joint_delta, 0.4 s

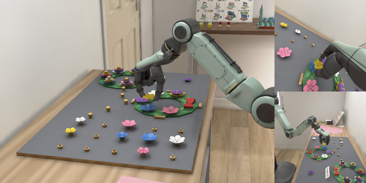R joints 27 28 103 3 -92 -3, 659 -262 80, 3 -1 -100, 92 -39 3, 23, tips 19 25 149, 20 82 150, 8 53 88, -14 48 78. Torso joints 544. Camera 461 947 550, 18 -92 -35, -98 -18 -3

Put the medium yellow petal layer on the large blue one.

R506497477514529479498t500502500i500498499m500500500r500500501
